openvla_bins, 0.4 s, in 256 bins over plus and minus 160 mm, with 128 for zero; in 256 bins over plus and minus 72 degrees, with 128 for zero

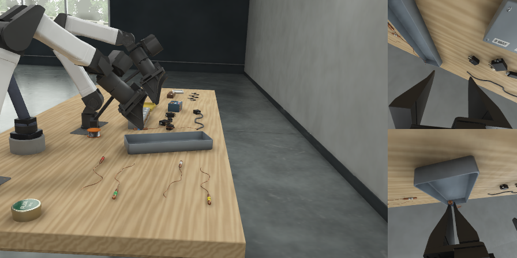R -173 -9 1145, 68 62 40, -30 -26 92, 7. L -147 -105 1332, 56 83 -4, 3 2 100, 75. Camera 377, 4 -96 -26

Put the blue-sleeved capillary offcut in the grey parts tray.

131 146 138 129 128 127 0 128 128 128 128 128 128 255
